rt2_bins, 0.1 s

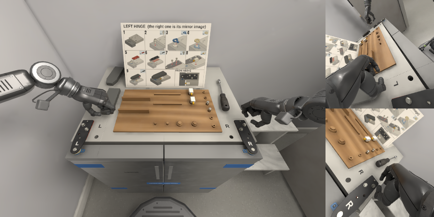R 436 -343 40, 2 1 -100, 93 37 3, 6, tips 17 32 106, 18 63 108, 7 43 73, -10 41 63, -22 40 57. L 458 236 44, 0 -6 -100, -12 99 -6, 9, tips 18 -30 107, 18 -64 108, 7 -44 73, -10 -39 63, -21 -39 58. Base. Head 0 43. Camera 127 0 467, 65 0 -76, 0 -100 0

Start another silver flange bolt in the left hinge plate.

0 128 127 130 128 129 151 238 128 128 128 128 128 128 127 128 129 128 128 128 128 128 128 132 110 128 126 127 127 231 128 128 128 128 128 128 128 128 128 128 128 129 128 128 128 128 128 128 128 128
